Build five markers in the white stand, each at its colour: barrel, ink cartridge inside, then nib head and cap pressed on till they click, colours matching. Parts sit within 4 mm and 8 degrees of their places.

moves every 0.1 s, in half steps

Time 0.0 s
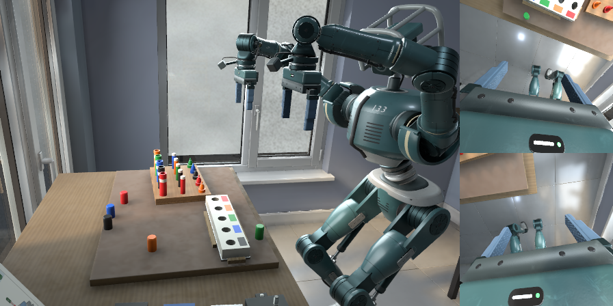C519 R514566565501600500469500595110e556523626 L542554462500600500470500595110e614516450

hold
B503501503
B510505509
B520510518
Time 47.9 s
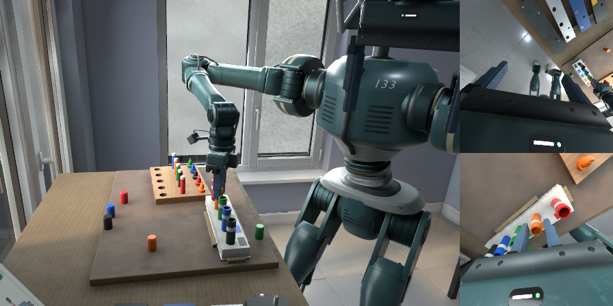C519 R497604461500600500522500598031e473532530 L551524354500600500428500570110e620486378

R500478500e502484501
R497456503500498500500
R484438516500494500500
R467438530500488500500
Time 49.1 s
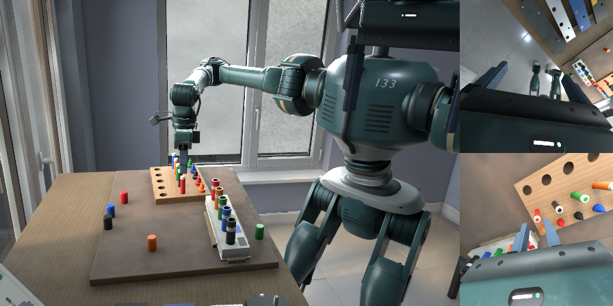C519 R470599486500600500491500600031e485535559 L551523354500600500428500570110e620486378

R495522503
R500514500
hold
hold
hold
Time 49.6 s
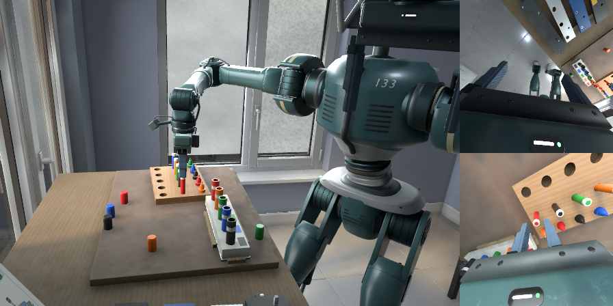C519 R470602486500600500491500600031e485536559 L551524354500600500428500570110e620486378

R500512500
R500522500
R500522500
R500514500
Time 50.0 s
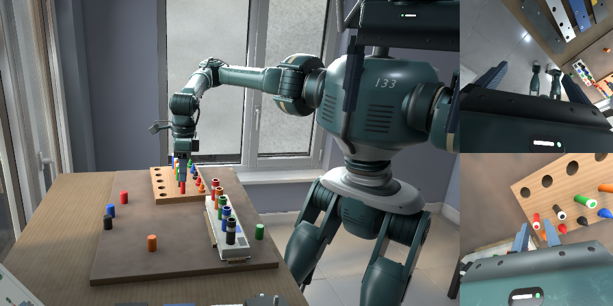C519 R470605486500600500491500600031e484536558 L551524354500600500428500570110e620486378

R500506500
hold
hold
R500500500500500500479
hold
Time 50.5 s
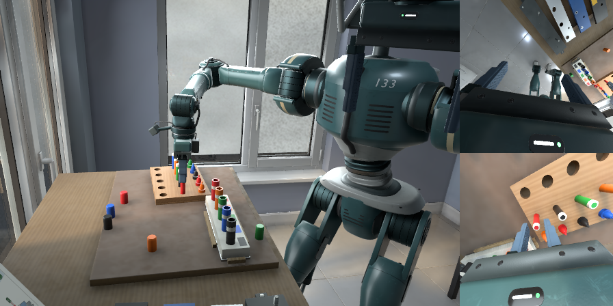C519 R470606486500600500491500600028e484536558 L551524354500600500428500570110e620486378

hold
hold
hold
hold
R500490500500500500496
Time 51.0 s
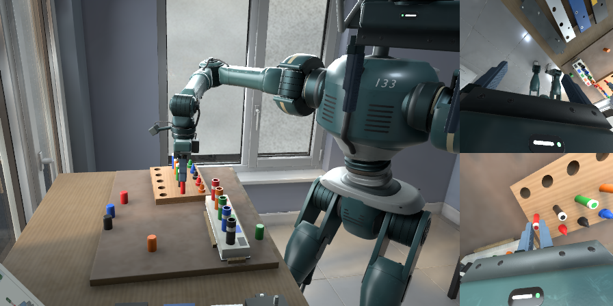C519 R470606486500600500491500600013e484536558 L551524354500600500428500570110e620486378

R500470500
R504446498
R512428495
R530422486
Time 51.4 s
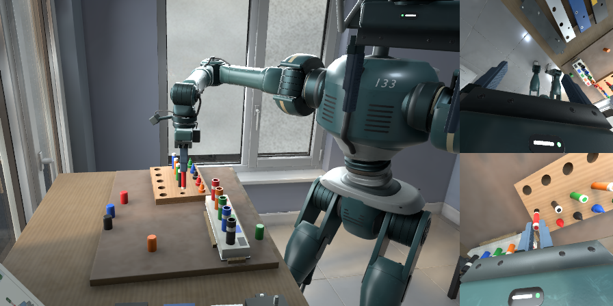C519 R471596485500600500491500600013e485535559 L551524354500600500428500570110e620486378

R552428473
R568438466e485476472
R576446462e481468466
R575456464
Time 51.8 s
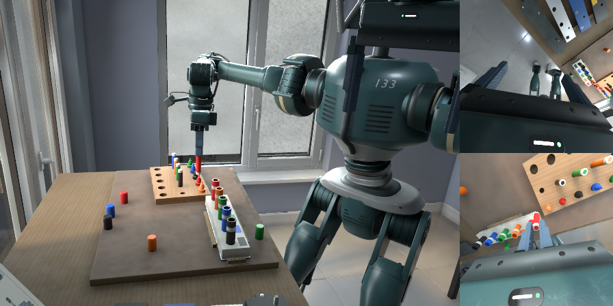C519 R484582479499600500491500600013e482531554 L551524354500600500428500570110e620486378

R567468467
R550486474
R528508485498500499500
R512518495
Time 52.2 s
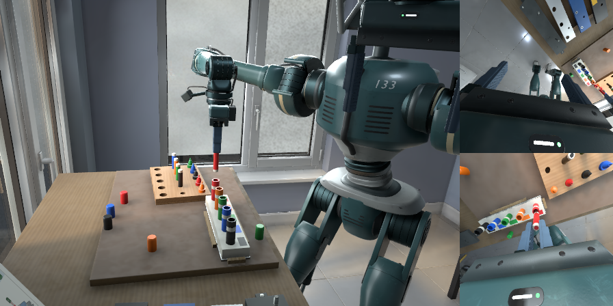C519 R494579474500600500491500600013e479527547 L551524354500600500428500570110e620486378

R503516500
R500508500
hold
hold
hold
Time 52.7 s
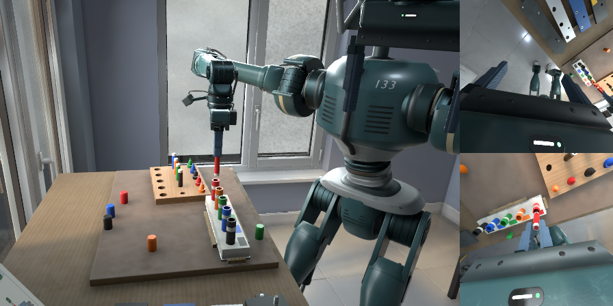C519 R495581474500600500491500600013e479528547 L551524354500600500428500570110e620486378

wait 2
R497510500
R496522499
R497528500
R500528500
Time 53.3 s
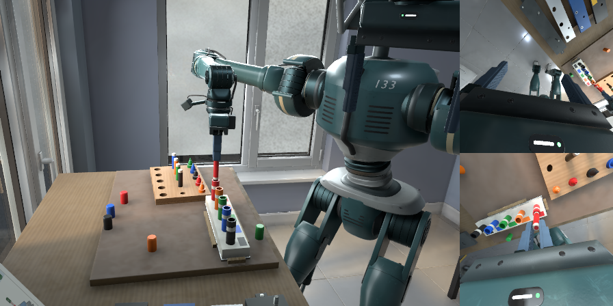C519 R494584474500600500491500600013e479529547 L551524354500600500428500570110e620486378

R500528500
R500530500
R500530500
R500532500
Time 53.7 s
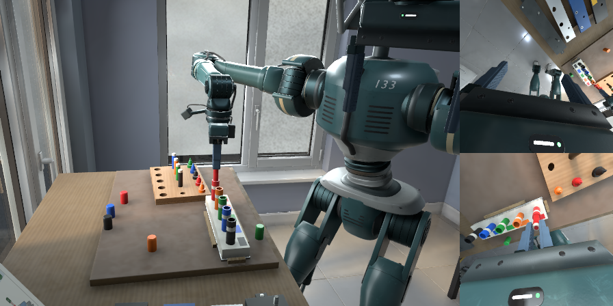C519 R494591474500600500491500600013e479530547 L551524354500600500428500570110e620486378

R500534500
R500536500
R500534500
R500528500
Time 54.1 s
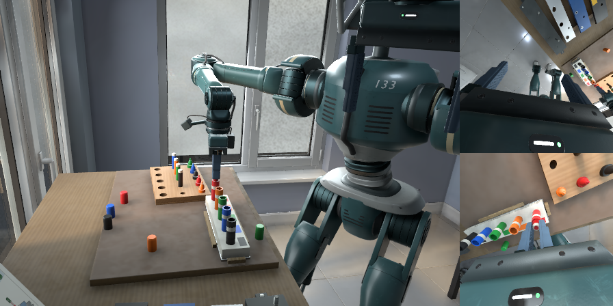C519 R494598474500600500491500600013e478532546 L551524354500600500428500570110e620486378

R500516500
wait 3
R500500500
hold
hold
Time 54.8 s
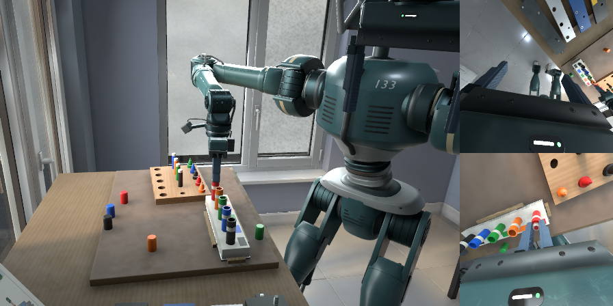C519 R494599474500600500491500600013e478533546 L551524354500600500428500570110e620486378

hold
R500500500500500500516
hold
hold
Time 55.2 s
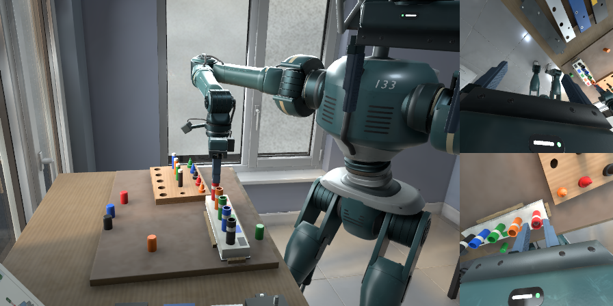C519 R494599474500600500491500600029e478533546 L551524354500600500428500570110e620486378

hold
R497496500
R492482506
R480472517
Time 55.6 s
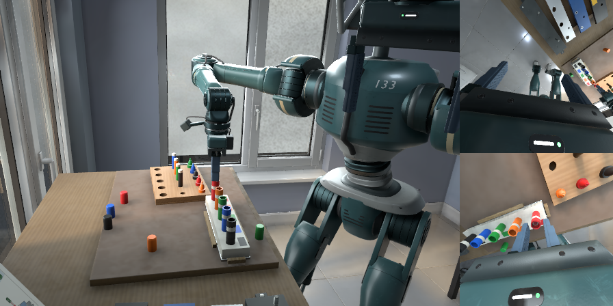C519 R493597474500600500491500600029e478533547 L551524354500600500428500570110e620486378

R462476536
R445488550
R433498558
R429502560
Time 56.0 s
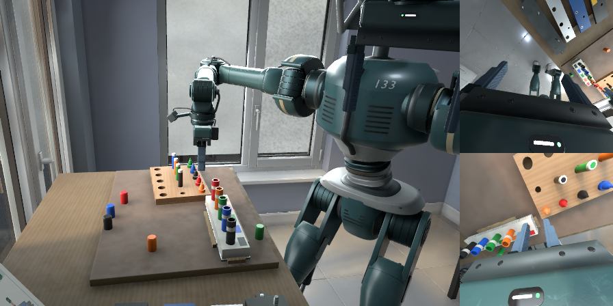C519 R481595485500600499491501600029e485535559 L551524354500600500428500570110e620486378

R429506563502500501500
R433508558
R442514551
R458520538
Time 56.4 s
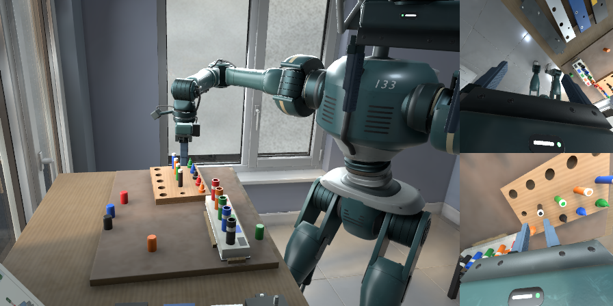C519 R468597496500600499491501600029e491538567 L551524354500600500428500570110e620486378

R476524522
R491524508
R499516502
R500508500
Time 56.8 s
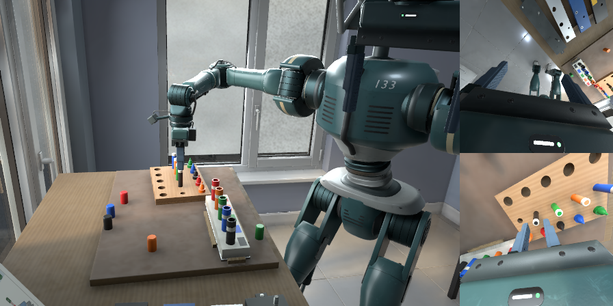C519 R466601498500600500491500600029e492539568 L551524354500600500428500570110e620486378

hold
R500502500
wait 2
R500510500
R498520499
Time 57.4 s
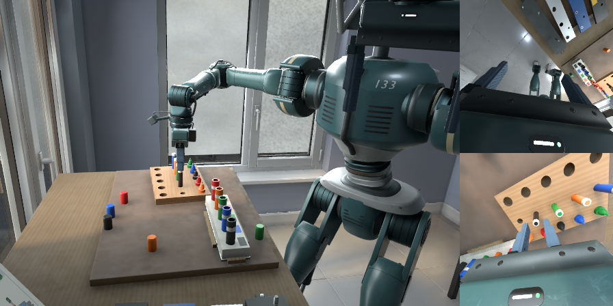C519 R466602498500600500491500600029e492539568 L551524354500600500428500570110e620486378

R498520499
R501514498
hold
hold
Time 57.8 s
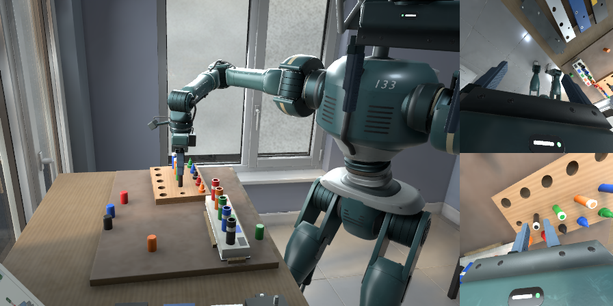C519 R466605498500600500491500600029e492539568 L551524354500600500428500570110e620486378

hold
R500500500500500500481
hold
hold
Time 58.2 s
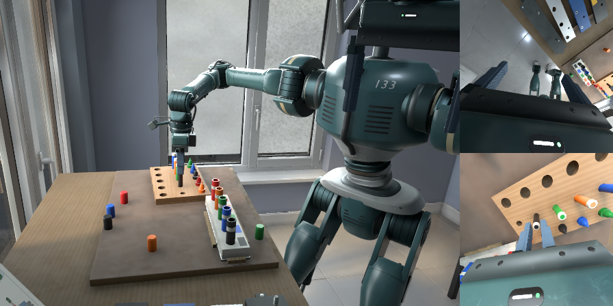C519 R466605498500600500491500600014e492539568 L551524354500600500428500570110e620486378

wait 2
R500500500500500500496
R500488500
R500468500
R502444494
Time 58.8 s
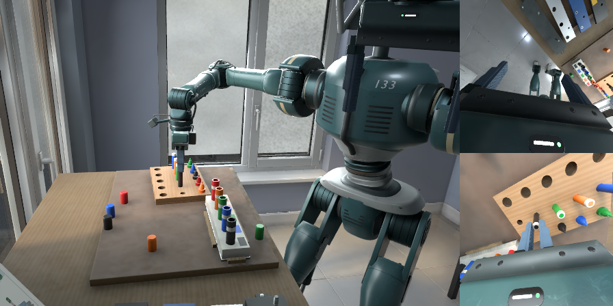C519 R466602498500600500491500600013e492539568 L551524354500600500428500570110e620486378

R506426487
R516420469
R528426445
R537442424
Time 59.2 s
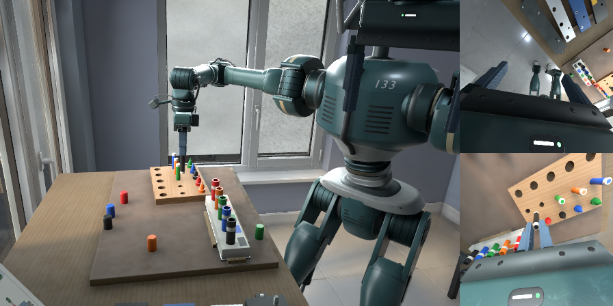C519 R469587491499600500491500600013e489537564 L551523354500600500428500570110e620486378

R544462414e454464430
R547478409e455458423
R547484406
R548490405498500499500
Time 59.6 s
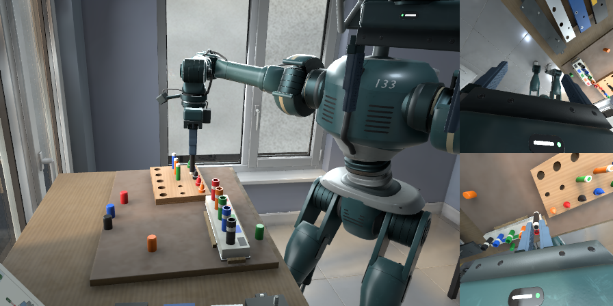C519 R479581473499600501491499600013e479529548 L551524354500600500428500570110e620486378

R548490405
R548490405
R550490406e484468398
R550490406e492468397
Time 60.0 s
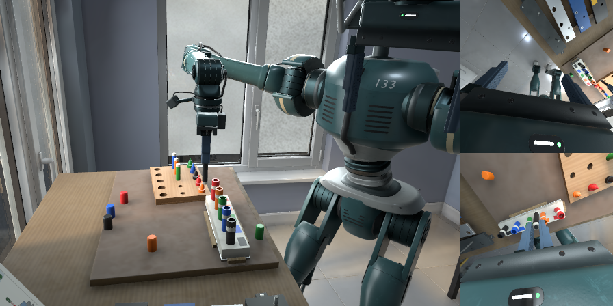C519 R489579453500600501491499600013e474523526 L551524354500600500428500570110e620486378

R548490405
R547490406
R549490408
R546494414
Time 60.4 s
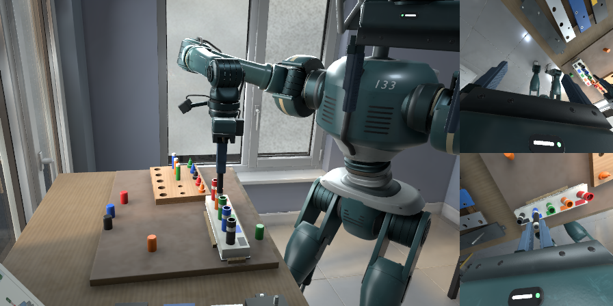C519 R499576434500600501491499600013e474518504 L551523354500600500428500570110e620487378

R540502424
R528510445e515496445
R514520470
R503522490
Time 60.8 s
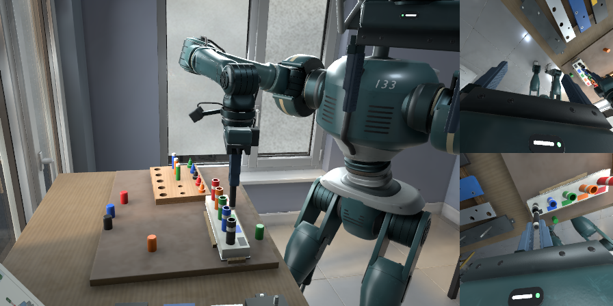C519 R506578422500600500491500600013e478518491 L551523354500600500428500570110e620486378

R500516497
R500508500
hold
hold
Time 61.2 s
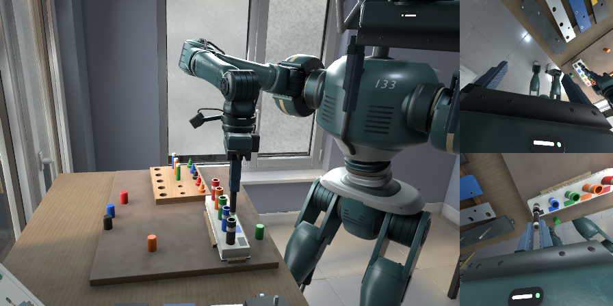C519 R506581421500600500491500600013e478519491 L551524354500600500428500570110e620486378

hold
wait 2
R498510499
R498520499
R498528499
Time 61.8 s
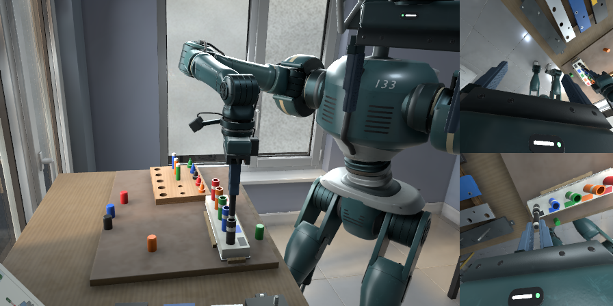C519 R505583421500600500491500600013e477520490 L551524354500600500428500570110e620486378

R500528500
R500528500
R500528500
R498530499
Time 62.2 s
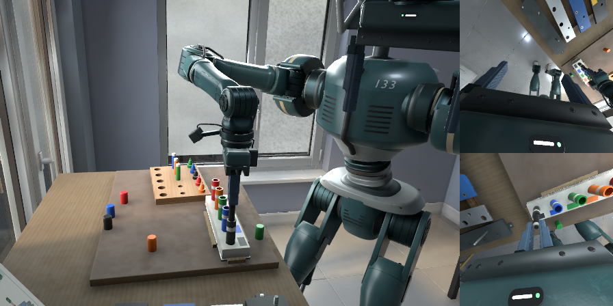C519 R505589421500600500491500600013e477523490 L551524354500600500428500570110e620486378

R500532500
R500534500
R500536500
R500534500
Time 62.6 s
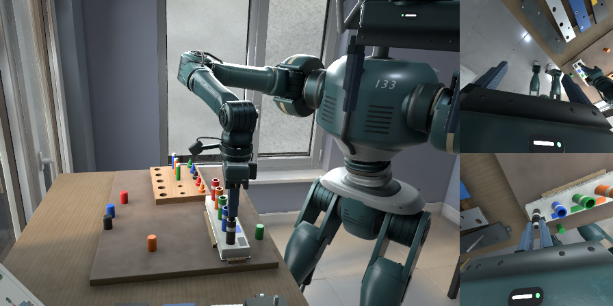C519 R505597421500600500491500600013e477527489 L551524354500600500428500570110e620486378

R500526500
R500516500
hold
hold
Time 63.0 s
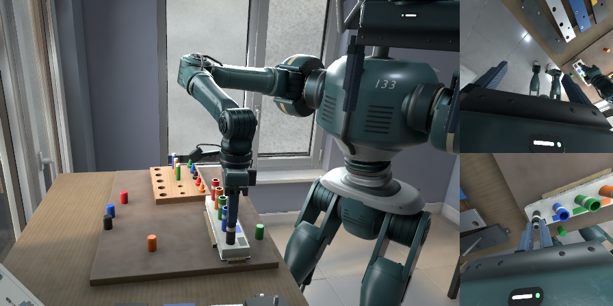C519 R505599421500600500491500600013e476528489 L551524354500600500428500570110e620486378

R500500500500500500516
hold
hold
hold
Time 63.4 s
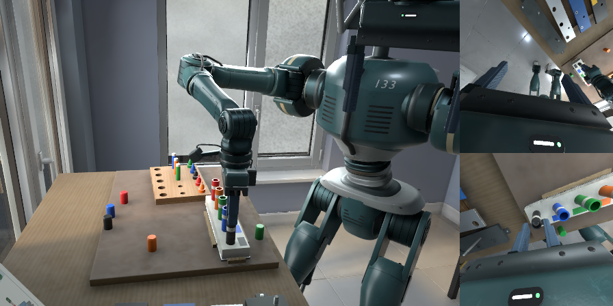C519 R505599421500600500491500600029e476528489 L551524354500600500428500570110e620486378

R499496502
R496482507
R490466521
R478470544e488478552
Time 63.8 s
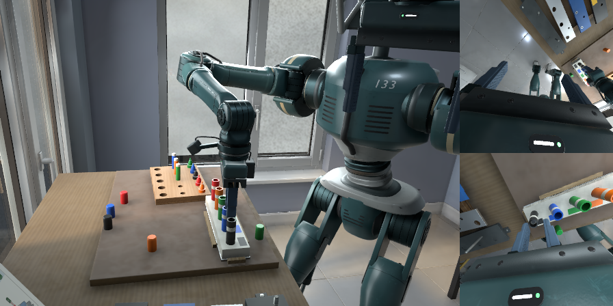C519 R504595424500600500491500600029e476527491 L551524354500600500428500570110e620486378

R466484571
R458494587
R453500594
R453504596
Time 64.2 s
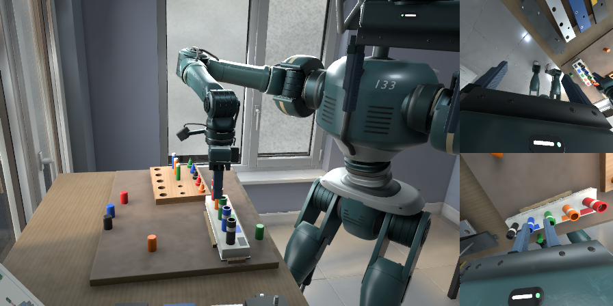C519 R495594442500600500491500600029e472526510 L551523354500600500428500570110e620487378

R453504596
R453502596e510508610
R453502596
R454502595
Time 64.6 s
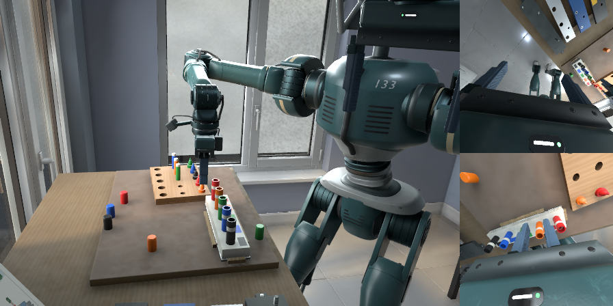C519 R485594462500600499491501600029e474528534 L551523354500600500428500570110e620486378

R453504596
R453504596
R455504598
R453502596
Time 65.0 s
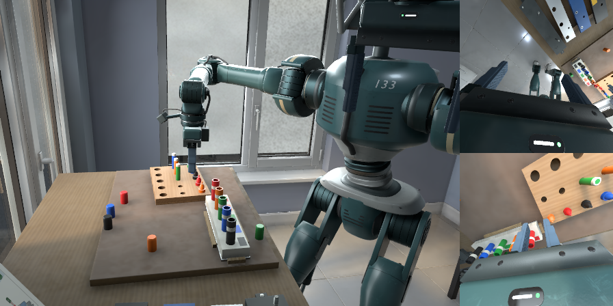C519 R476595482500600499491501600029e483534555 L551524354500600500428500570110e620486378

R453502596
R453502596
R456504593
R462510583
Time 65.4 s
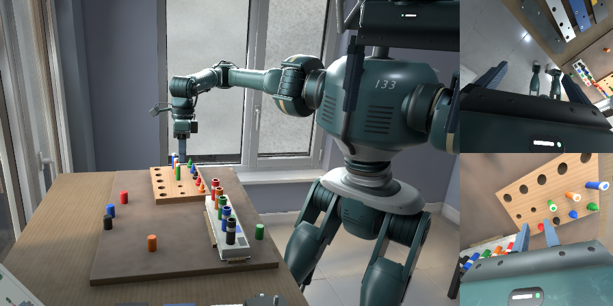C519 R466596502500600499491501600029e495539570 L551524354500600500428500570110e620486378

R468516567502500501500e538520532
R481522541
R490524518
R498520506
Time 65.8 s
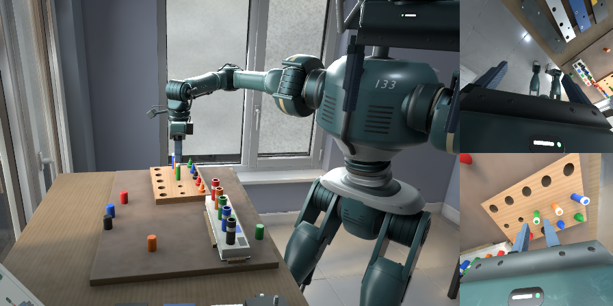C519 R463600510500600499491501600029e500542575 L551524354500600500428500570110e620486378

R499512502
hold
hold
hold
R500512497
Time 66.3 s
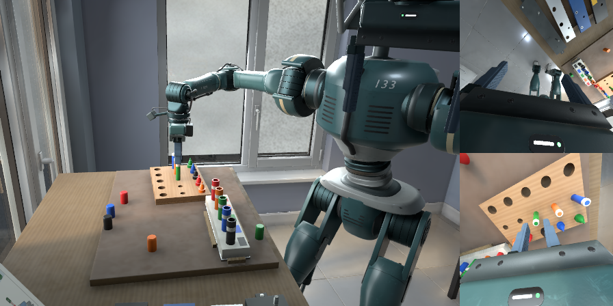C519 R463601510500600500491500600029e500542575 L551524354500600500428500570110e620486378

R498524499
R500522500
R500514500
hold
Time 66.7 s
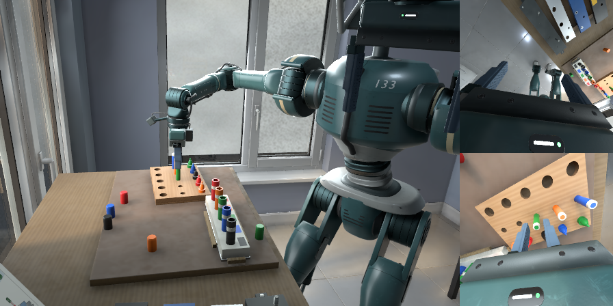C519 R463605509500600500491500600029e499542575 L551524354500600500428500570110e620486378

hold
hold
R500500500500500500481
hold
hold
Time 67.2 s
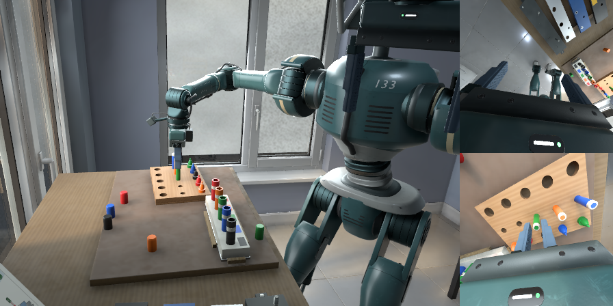C519 R463605509500600500491500600016e499542575 L551524354500600500428500570110e620486378

hold
hold
hold
R500488500500500500496
R500466500
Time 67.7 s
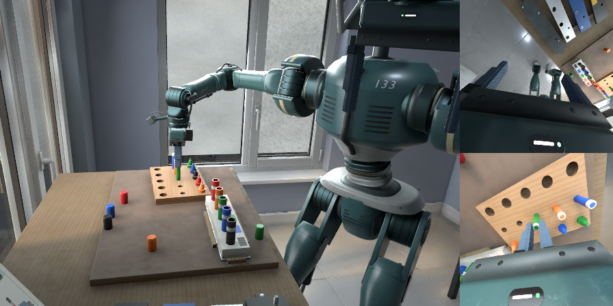C519 R463604509500600500491500600013e500542575 L551524354500600500428500570110e620486378

R504438495
R509416486
R521416465
R538432436
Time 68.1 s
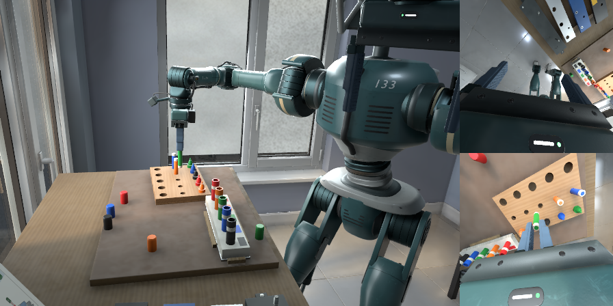C519 R466588505499600500491500600013e498541574 L551523354500600500428500570110e620486378

R552454413
R558470403
R561480400
R562484398e444458417
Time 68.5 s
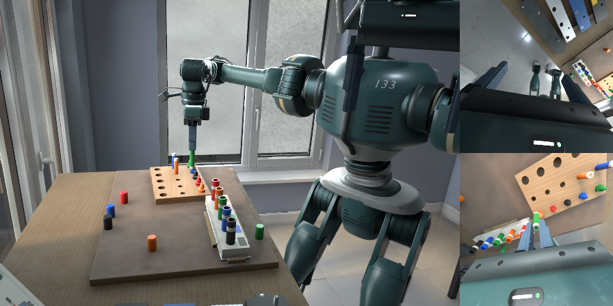C519 R478581485499600501491499600013e486535561 L551524354500600500428500570110e620486378

R561482397
R559480398
R561484400
R561484400
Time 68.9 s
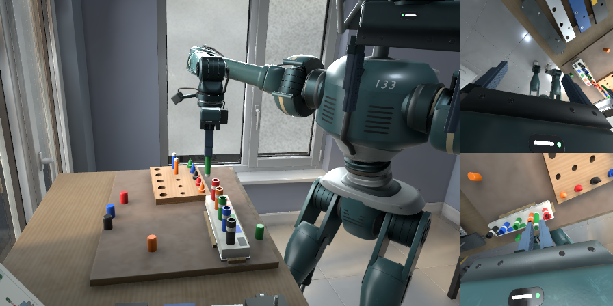C519 R490578464499600501491499600013e476526540 L551523354500600500428500570110e620486378

R557486407e481462395
R550492419e489468410
R536504441e495484431
R521520465498500499500e497500461
